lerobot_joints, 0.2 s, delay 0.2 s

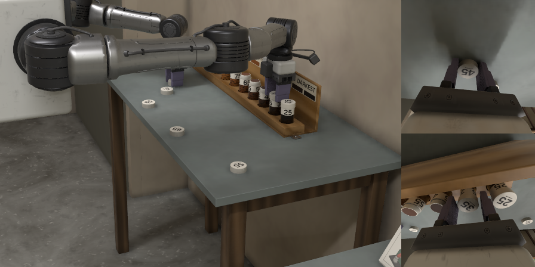R joints 89 7 -98 51 -86 83 -136, 668 -44 904, 0 0 -100, 1 -100 0, 47. L joints 65 58 -76 100 76 -86 42, 512 346 834, 0 0 -100, 1 -100 0, 38. Torso joints 426. Base. Camera -158 -1482 1518, 35 84 -41, 92 -38 1
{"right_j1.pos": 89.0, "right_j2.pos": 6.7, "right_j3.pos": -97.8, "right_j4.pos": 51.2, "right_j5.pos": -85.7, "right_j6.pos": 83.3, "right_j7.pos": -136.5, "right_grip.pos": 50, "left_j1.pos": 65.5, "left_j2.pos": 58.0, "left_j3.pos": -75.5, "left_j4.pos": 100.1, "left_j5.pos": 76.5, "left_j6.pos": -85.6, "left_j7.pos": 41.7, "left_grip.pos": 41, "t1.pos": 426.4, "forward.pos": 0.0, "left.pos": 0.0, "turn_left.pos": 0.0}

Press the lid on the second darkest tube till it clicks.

{"right_j1.pos": 90.0, "right_j2.pos": 6.9, "right_j3.pos": -97.5, "right_j4.pos": 51.6, "right_j5.pos": -85.3, "right_j6.pos": 84.2, "right_j7.pos": -136.3, "right_grip.pos": 51, "left_j1.pos": 65.5, "left_j2.pos": 58.0, "left_j3.pos": -75.5, "left_j4.pos": 100.1, "left_j5.pos": 76.5, "left_j6.pos": -85.6, "left_j7.pos": 41.7, "left_grip.pos": 32, "t1.pos": 426.3, "forward.pos": 0.0, "left.pos": 0.1, "turn_left.pos": 0.0}
